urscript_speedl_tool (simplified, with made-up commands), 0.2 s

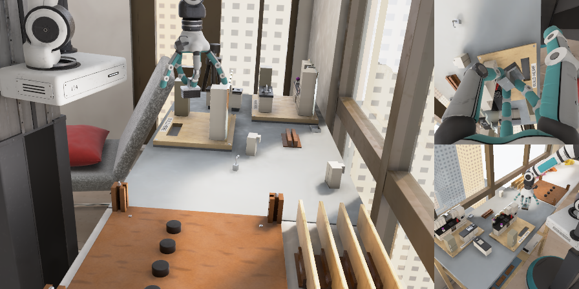R -65 312 1285, 1 100 0, -32 1 95, 28, tips 0 -22 146, 93 -30 143, 13 18 146, -13 18 146, -93 -30 143. Base. Camera 518, 1 37 93, 100 -4 0

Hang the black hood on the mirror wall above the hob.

speedl(in_tool([-0.083, 0.120, -0.148, 0.02, -0.05, -1.03]), a=5)
rq_move(233)
set_thumb([0.000, 0.000, 0.000])
set_index([0.000, 0.000, 0.000])
set_middle([0.000, 0.000, 0.000])
set_ring([0.000, 0.000, 0.000])
set_little([0.000, 0.000, 0.000])
set_base([0.000, 0.000, 0.00])
